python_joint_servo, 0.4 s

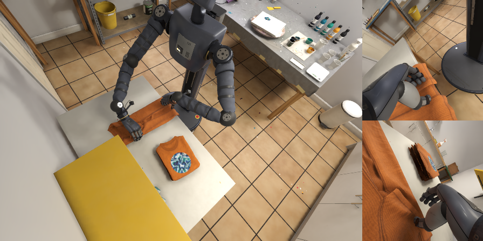R joints 56 4 -62 45 97 -52 -92, 627 85 30, 29 27 -92, -22 95 21, 42, tips 15 18 124, 21 75 125, 4 75 125, -12 76 122, -28 78 109. L joints 59 47 -96 125 68 -53 -26, 301 83 25, 3 13 -99, 22 97 14, 37, tips 15 -21 125, 21 -73 126, 4 -73 125, -12 -73 121, -28 -75 109. Torso joints 704. Base. Camera 812 458 1040, -42 -21 -89, -65 75 13
right.servo_j([0.984, 0.069, -1.091, 0.789, 1.701, -0.899, -1.614])
right.gripper.move(0.042)
right.move_thumb(0.015, 0.018, 0.124)
right.move_index(0.021, 0.075, 0.125)
right.move_middle(0.004, 0.075, 0.125)
right.move_ring(-0.012, 0.076, 0.122)
right.move_little(-0.028, 0.078, 0.109)
left.servo_j([1.034, 0.819, -1.679, 2.178, 1.189, -0.918, -0.451])
left.gripper.move(0.037)
left.move_thumb(0.015, -0.021, 0.125)
left.move_index(0.021, -0.073, 0.126)
left.move_middle(0.004, -0.073, 0.125)
left.move_ring(-0.012, -0.073, 0.121)
left.move_little(-0.028, -0.075, 0.109)
torso.move(0.704)
base.move(0.000, 0.000, 0.000)

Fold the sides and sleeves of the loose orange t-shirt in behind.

right.servo_j([1.013, 0.098, -1.125, 0.881, 1.644, -0.885, -1.471])
right.move_thumb(0.014, 0.018, 0.124)
right.move_ring(-0.012, 0.076, 0.121)
left.servo_j([1.055, 0.856, -1.652, 2.216, 1.231, -0.923, -0.439])
